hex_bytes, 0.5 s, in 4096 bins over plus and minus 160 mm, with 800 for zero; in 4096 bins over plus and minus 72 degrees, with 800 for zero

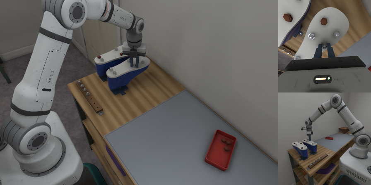R -13 656 816, 0 100 0, 99 0 -13, 17. Base. Camera 810, 1 73 69, 100 -2 0

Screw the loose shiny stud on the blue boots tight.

8008008008047FC81FB49800800800
